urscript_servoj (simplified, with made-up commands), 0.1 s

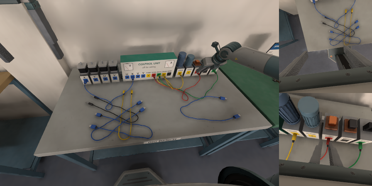R joints 78 65 -84 86 -108 56 26, 735 -528 82, 50 -1 -86, -1 -100 0, 22. L joints 140 48 -107 113 128 -98 62, 455 255 423, 0 0 -100, 0 -100 0, 128. Torso joints 730. Base. Camera 133 -11 592, 65 -8 -75, -12 -99 0
right: servoj([1.3604, 1.1337, -1.4718, 1.4986, -1.8783, 0.9860, 0.4486])
right: rq_move(211)
left: servoj([2.4511, 0.8399, -1.8654, 1.9686, 2.2414, -1.7061, 1.0872])
left: rq_move(0)
set_torso([0.730])
set_base([0.000, 0.000, 0.0000])

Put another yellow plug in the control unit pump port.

right: servoj([1.3909, 1.1204, -1.4889, 1.6704, -1.9717, 1.0657, 0.6565])
left: servoj([2.4510, 0.8387, -1.8652, 1.9639, 2.2416, -1.7082, 1.0844])
set_torso([0.728])
set_base([0.000, 0.000, 0.0001])
